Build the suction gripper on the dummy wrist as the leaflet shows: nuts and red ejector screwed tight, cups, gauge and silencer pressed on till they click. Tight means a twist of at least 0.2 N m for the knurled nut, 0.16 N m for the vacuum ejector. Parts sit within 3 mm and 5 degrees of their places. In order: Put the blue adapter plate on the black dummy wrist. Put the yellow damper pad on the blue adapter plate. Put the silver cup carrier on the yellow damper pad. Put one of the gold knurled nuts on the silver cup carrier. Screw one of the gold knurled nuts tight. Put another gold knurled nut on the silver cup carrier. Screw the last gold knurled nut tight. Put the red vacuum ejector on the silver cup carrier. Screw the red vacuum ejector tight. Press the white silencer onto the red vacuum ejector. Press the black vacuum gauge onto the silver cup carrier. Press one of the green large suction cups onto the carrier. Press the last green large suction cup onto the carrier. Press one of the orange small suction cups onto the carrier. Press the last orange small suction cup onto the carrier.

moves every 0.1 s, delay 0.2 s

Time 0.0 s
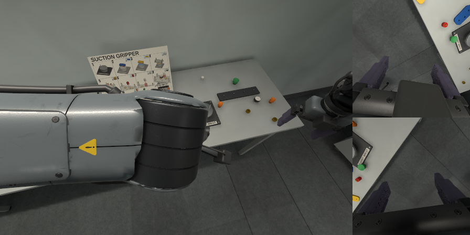C561 R598611299500600501589500454094e629518234 L501605275505600501552496585094e427514255

hold
R500498500 L500498500
R500492500e500492500 L500492500e500492500
R500483500e500483500 L500483500e500483500
R500477501e500478500 L500477501e500478499
R500475500e499478499 L500475500e500478498
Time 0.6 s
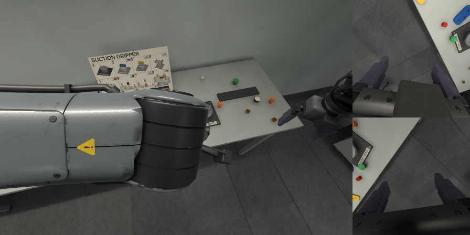C561 R598610299500600501589500454094e629517234 L501604275505600501552496585094e427514254

R500476500e499478499 L500476500e500479499
R500479500e500479500 L500479500e500479500
R500480500e500480500 L500481500e500479500
R500481500e500480500 L500481500e500480500
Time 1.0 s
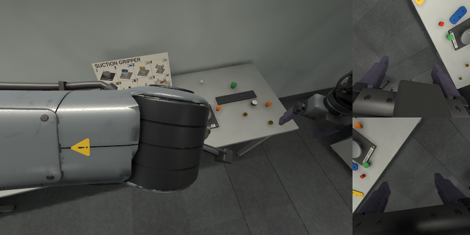C561 R598609299500600501589500454094e629517233 L501603275505600501552496585094e426513254

R500481500e500480500 L500481500e500481501
R500484500e501481501 L500483500e500482502
R500490500e502486503 L500490500e501486503
hold
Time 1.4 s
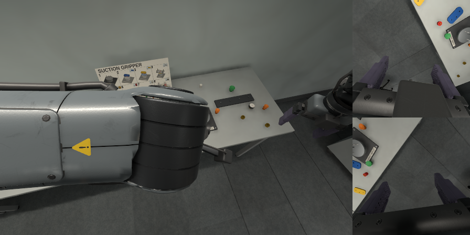C561 R598609299500600501589500454094e629517234 L501603275505600501552496585094e426513254

hold
hold
hold
hold
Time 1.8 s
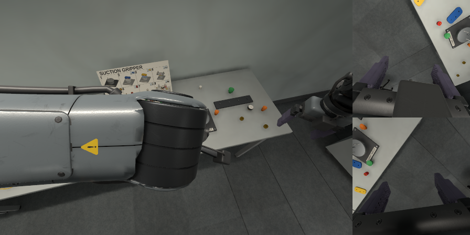C561 R598611299500600501589500454094e629518234 L501605275505600501552496585094e427514255

R491508504502497501471 L489504498500496501500
R481517509505494503500 L476510496501492503500
R468527514509491509500 L462516494500488505500
R459534519512489516500 L452520492498485507500
